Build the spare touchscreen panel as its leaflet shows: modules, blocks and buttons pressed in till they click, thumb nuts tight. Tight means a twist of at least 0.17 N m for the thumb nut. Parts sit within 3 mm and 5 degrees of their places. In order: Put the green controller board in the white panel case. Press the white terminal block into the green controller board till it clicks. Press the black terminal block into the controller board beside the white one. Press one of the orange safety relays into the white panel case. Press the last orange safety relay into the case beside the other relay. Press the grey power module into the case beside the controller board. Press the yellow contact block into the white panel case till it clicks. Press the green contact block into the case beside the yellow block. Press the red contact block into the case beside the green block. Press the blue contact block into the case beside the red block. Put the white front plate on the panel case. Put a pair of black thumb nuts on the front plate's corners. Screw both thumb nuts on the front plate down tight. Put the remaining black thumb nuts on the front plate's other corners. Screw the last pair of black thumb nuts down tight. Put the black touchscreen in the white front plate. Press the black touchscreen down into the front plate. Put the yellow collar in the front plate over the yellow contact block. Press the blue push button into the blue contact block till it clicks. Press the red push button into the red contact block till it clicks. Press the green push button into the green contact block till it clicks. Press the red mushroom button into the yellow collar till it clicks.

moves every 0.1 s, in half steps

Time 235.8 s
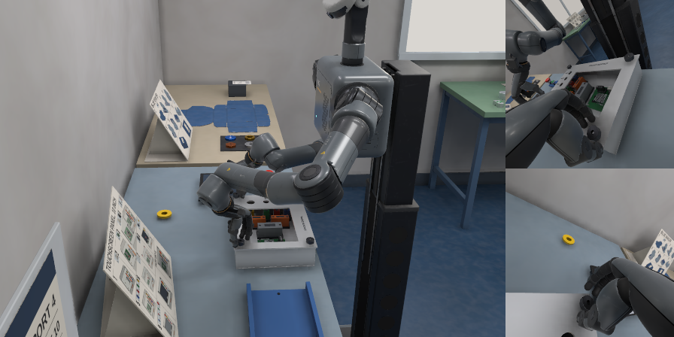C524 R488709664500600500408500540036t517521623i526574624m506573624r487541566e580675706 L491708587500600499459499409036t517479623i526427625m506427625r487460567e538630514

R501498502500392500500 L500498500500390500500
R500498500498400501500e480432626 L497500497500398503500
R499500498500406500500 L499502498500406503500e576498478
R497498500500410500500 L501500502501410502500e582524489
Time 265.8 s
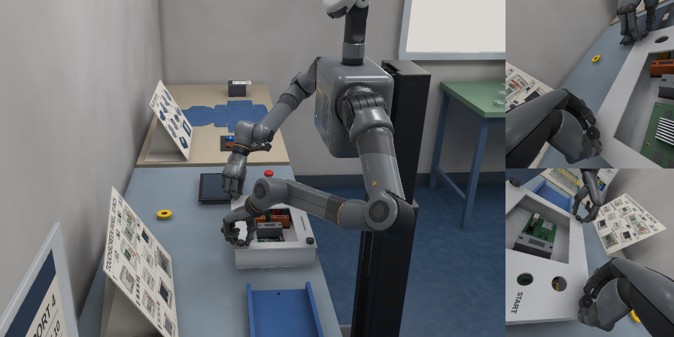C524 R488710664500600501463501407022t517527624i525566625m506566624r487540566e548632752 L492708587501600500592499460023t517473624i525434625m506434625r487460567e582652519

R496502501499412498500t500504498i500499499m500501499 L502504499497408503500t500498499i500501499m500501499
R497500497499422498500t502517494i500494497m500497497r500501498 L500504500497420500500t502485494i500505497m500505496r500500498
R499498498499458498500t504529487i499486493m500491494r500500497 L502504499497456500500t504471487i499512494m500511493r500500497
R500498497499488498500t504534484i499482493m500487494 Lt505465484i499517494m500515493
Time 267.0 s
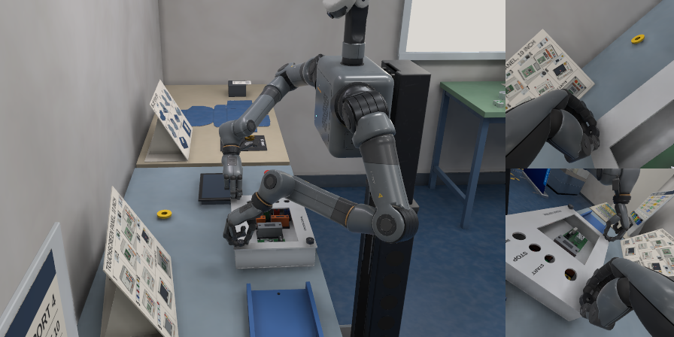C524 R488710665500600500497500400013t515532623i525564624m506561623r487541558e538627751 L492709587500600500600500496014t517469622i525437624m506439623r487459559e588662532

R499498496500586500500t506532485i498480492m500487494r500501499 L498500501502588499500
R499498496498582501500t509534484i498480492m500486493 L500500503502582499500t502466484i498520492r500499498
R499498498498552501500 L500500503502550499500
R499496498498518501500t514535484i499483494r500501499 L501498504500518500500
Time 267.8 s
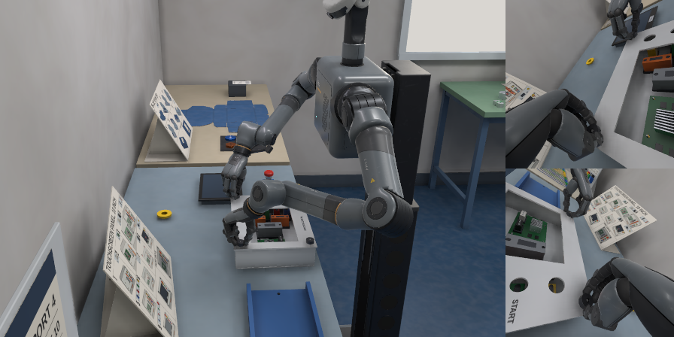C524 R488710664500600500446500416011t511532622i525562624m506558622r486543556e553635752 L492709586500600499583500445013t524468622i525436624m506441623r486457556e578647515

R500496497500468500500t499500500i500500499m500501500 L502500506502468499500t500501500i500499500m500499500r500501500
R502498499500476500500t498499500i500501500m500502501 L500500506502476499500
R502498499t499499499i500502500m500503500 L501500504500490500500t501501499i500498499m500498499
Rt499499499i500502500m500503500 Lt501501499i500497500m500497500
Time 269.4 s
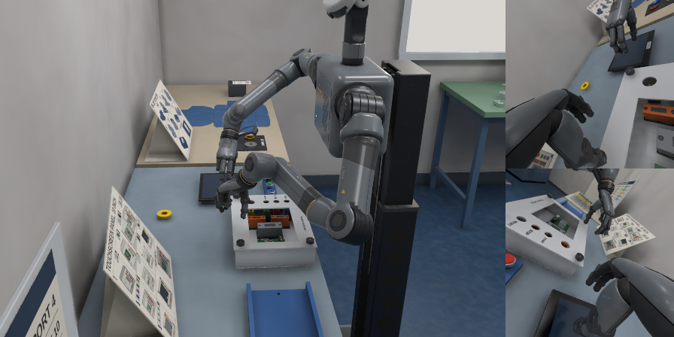C524 R480707697497600491481491402061t517508623i527586624m506586624r487540566e551615757 L485700620496600502578504437062t517492624i527414625m506414625r487460567e558663532

R470522619490478501500 L477500619508544506500
R471524621492478499500 L474500618508544506500
R471524621492478499500 L476500617508544504500
R475522607492480499500 L477498616508544504500
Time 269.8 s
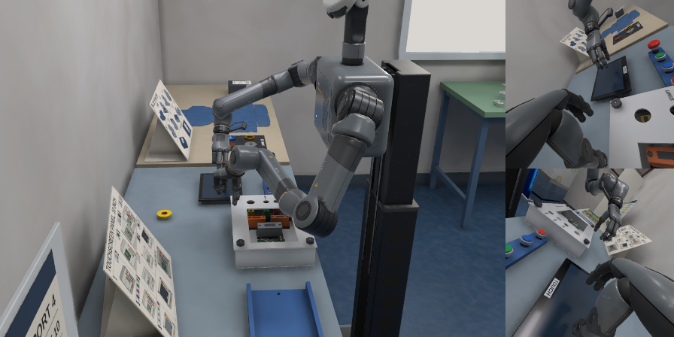C524 R473712724498598482497482402063t517507623i527587624m506587624r487540566e547626754 L479700647494599508552510415065t517494624i527413624m506413624r487460567e538664545

R483518582495484497500 L477498616511544504500
R490512553497488497500 L476498617511544504500
R495506522 L474500616510544502500
L476510611511540501500
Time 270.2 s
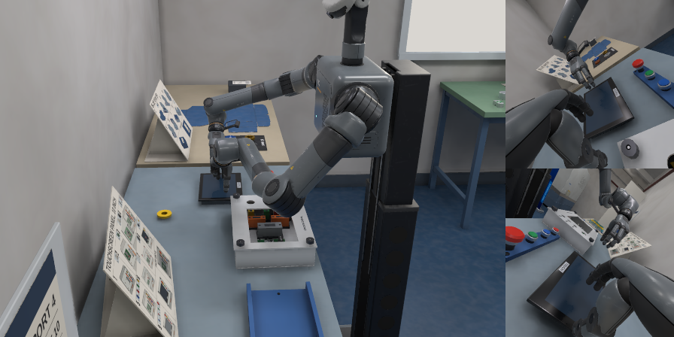C524 R470714736500598478506478403063t517507623i527587624m506587624r487540566e539633750 L474700673496599516521516404065t517494624i527413624m506413624r487460567e520657563

R503502500 L480532603508530501500
L485550578506518500500
L491558542
L495548512
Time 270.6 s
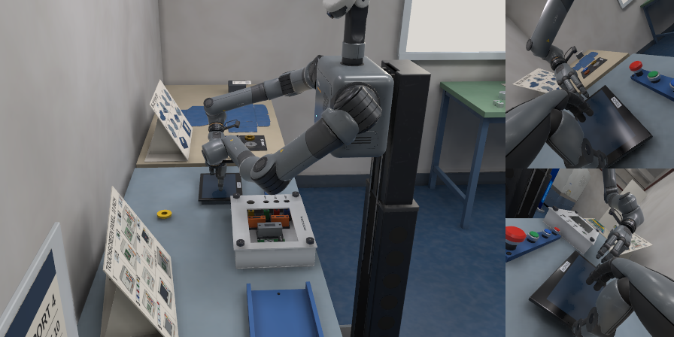C524 R470715737501598479505479402063t517507623i527587624m506587624r487540566e539633750 L471710691499598519505519402065t517494624i527413624m506413624r487460567e514653582

L499524498
hold
L499500498501500502500
hold
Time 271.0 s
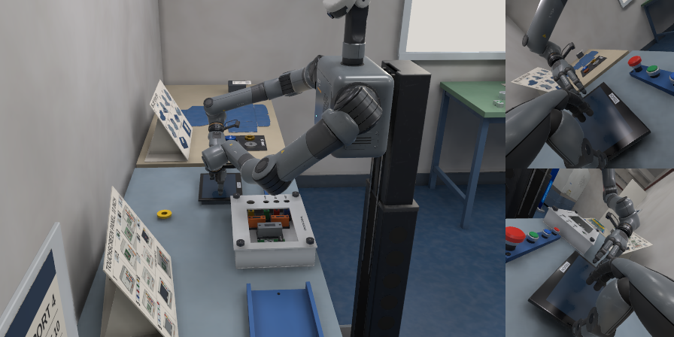C524 R470715736501598479505479402063t517507623i527587624m506587624r487540566e539633750 L470713690499598520506520402065t517494624i527413624m506413624r487460567e515654583

L500500500
hold
hold
R502498499
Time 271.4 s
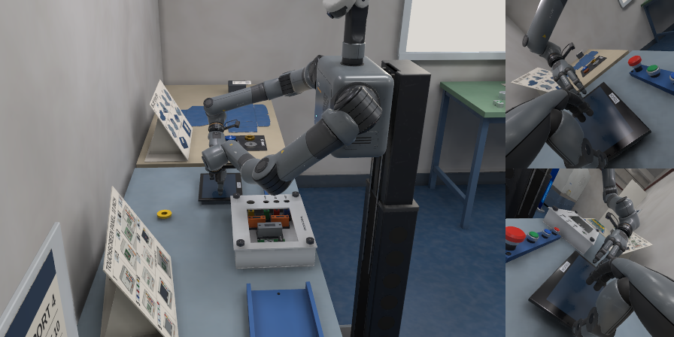C524 R470715736501598479505479402063t517507623i527587624m506587624r487540566e539633749 L470713690498598520506520402065t517494624i527413624m506413624r487460567e515654583

hold
hold
R500516500 L500522497
R500530500 L500542494502500499500
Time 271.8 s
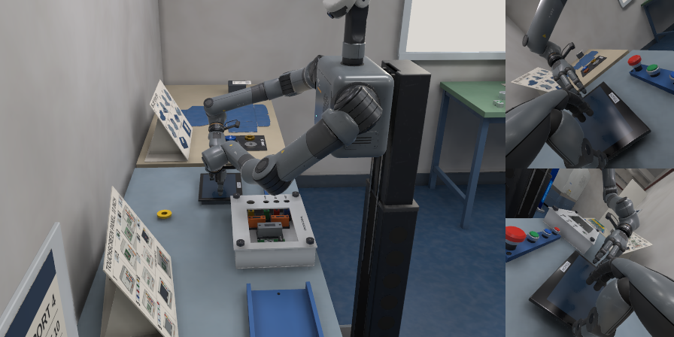C524 R471716736501598479505479402063t517507623i527587624m506587624r487540566e539634749 L470715690499598520506520402065t517494624i527413624m506413624r487460567e515654583

R500534500e483514489 L500540497
R498532501 L500528500
R500526500 L500516500
R500518497 L501504502
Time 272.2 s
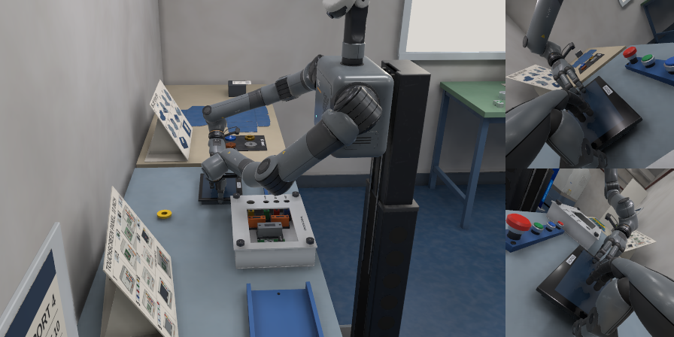C524 R470723736501598479505479402063t517507623i527587624m506587624r487540566e536637746 L470722690499598521506521402065t517494624i527413624m506413624r487460567e517655585

R500508494 L501498507
R501502486 L499498511
R503500485 L499500514
R501500486 L499500514e490488513
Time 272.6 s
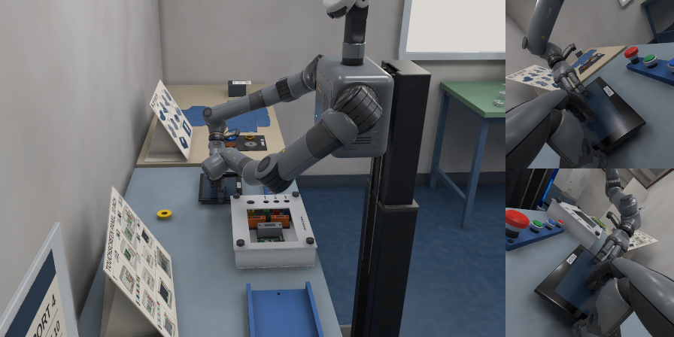C524 R471724734501598479505479402066t516504623i527587624m506587624r487540566e537637746 L470722692499598521506521402066t517495624i527413624m506413624r487460567e517655588

R500500487 L500498513e488484510
R500500487t501505500 L501500510t500495500e491488508
Rt501507500 Lt500493500
R501500492t501509501 L501498504t500491500
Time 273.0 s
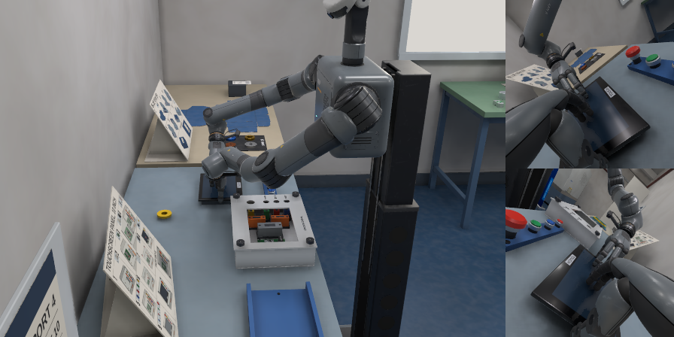C524 R471724733501598480505480402070t517500623i527587624m506587624r487540566e537637747 L470722694499598520506520402071t517500623i527413624m506413624r487460567e515652589

R501496492t501511501 L501494504t500490500
R501490492t501512501 L501488504t500489500e490488498
R499482493t501514501 L501480504t500488500e484482493
R499474493t501516500 L501470504t500487500e484484490
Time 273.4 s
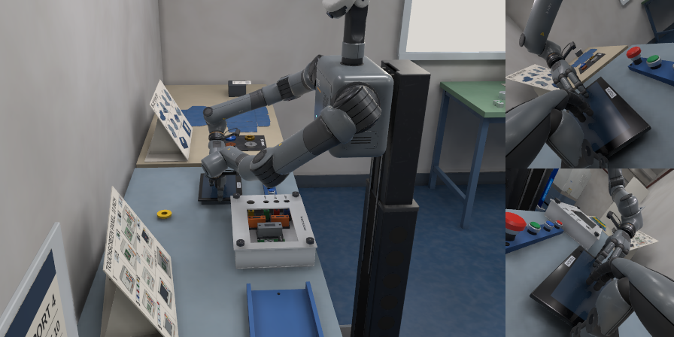C524 R471723733501598480505480402070t517500623i527587624m506587624r487540566e538636747 L470720694499598520506520402069t517498623i527413624m506413624r487460567e513650588

R501466492t501517500 L504464505t500486500e485488489
R503466497t501510500 L502468499t500498500
R500478500t500496500 L502480499t500505500
Rt499492500 L499494498
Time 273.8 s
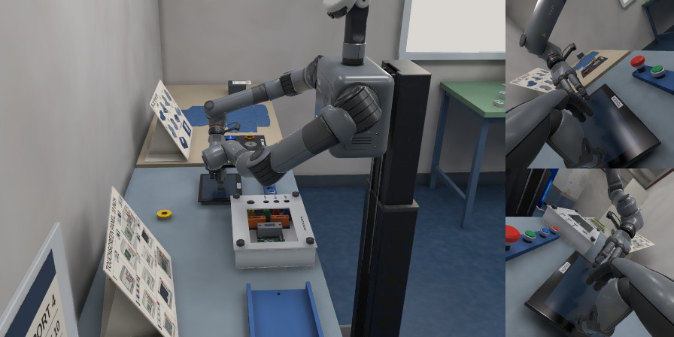C524 R471716732501598479505479402055t518515624i527587624m506587624r487540566e540633750 L470714694499598521506521402060t517489623i527413624m506413624r487460567e511648585

Rt499492500 Lt500505500
hold
hold
hold
L501500502
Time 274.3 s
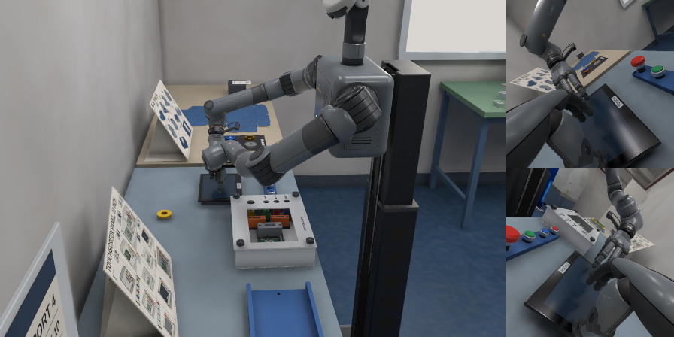C524 R471716732501598479505479402063t517507624i527587624m506587624r487540566e540633750 L470714694499598521506521402064t517493623i527413624m506413624r487460567e511648585

hold
R501500502 L500500497
R501494510 L502496480
R498490520 L502492465
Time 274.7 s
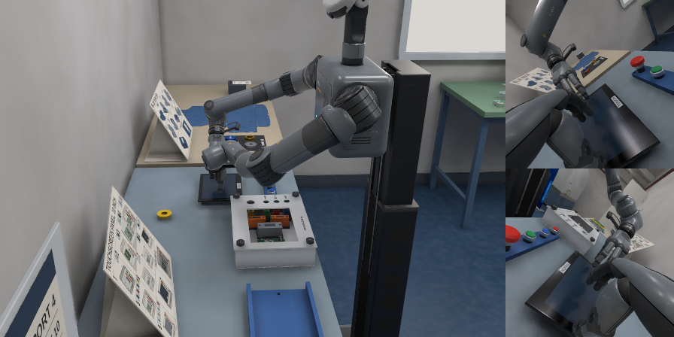C524 R471716733501598479505479402063t517507624i527587624m506587624r487540566e540633750 L470713693499598521506521402064t517493623i527413624m506413624r487460567e511648583

R499492514 L501494470
hold
hold
hold
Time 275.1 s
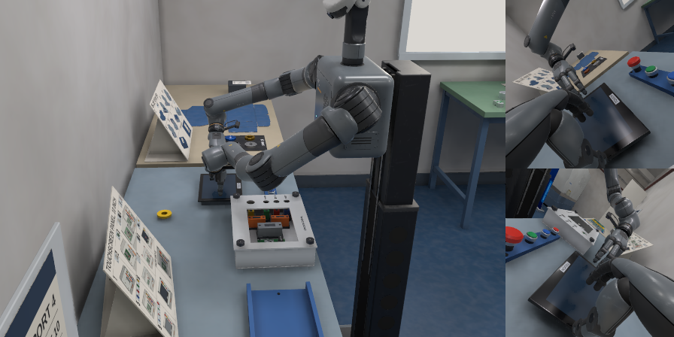C524 R470715735501598479505479402063t517507624i527587624m506587624r487540566e539632750 L471713689499598521506521402064t517493623i527413624m506413624r487460567e510649579

hold
hold
L499498498
L498500501
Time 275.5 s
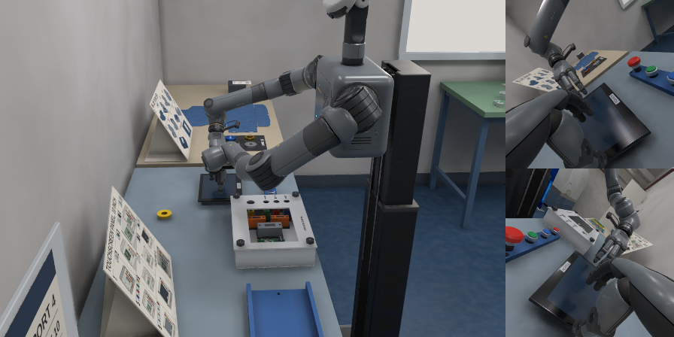C524 R470715735501598479505479402063t517507624i527587624m506587624r487540566e539632750 L470713689499598521506521402064t517493623i527413624m506413624r487460567e510649579

hold
hold
R500498500
R500500500 L502500499
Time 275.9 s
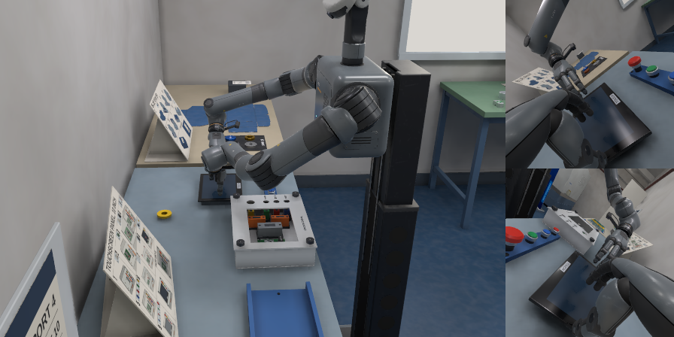C524 R470715735501598479505479402063t517507624i527587624m506587624r487540566e539632750 L470713689499598521506521402064t517493623i527413624m506413624r487460567e510649580

R499514498 L500512497
R499528498 L499526496
R500532500 L500532497
R500532500 L500532500
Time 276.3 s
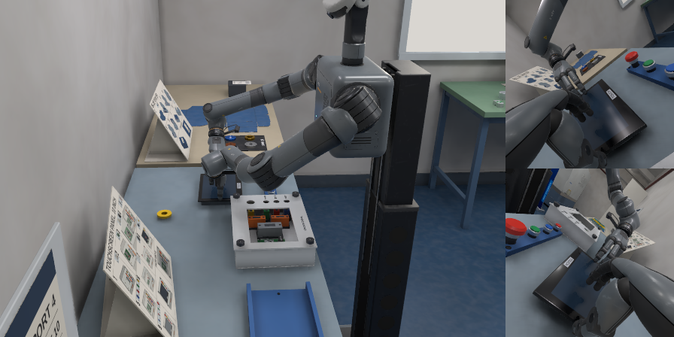C524 R470721735501598479505479402063t517507624i527587624m506587624r487540566e538635748 L470718689499598521506521402064t517493623i527413624m506413624r487460567e512650581

R502526499 L500526500
R502518499 L500518500
R500510494 L501508504
R500502487 L499502511
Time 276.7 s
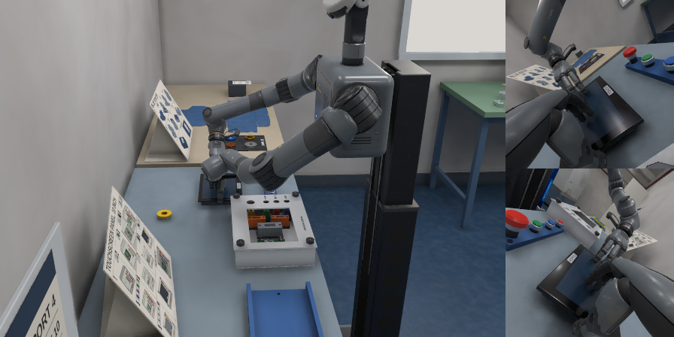C524 R470724734501598479505479402063t517507624i527587624m506587624r487540566e536638746 L470722690499598521506521402064t517493623i527413624m506413624r487460567e513651584

R500500484 L500500516498502501500
R501500486 L502500514
R501500486 L500498513
R501500486t500505500 L501498510t500496501
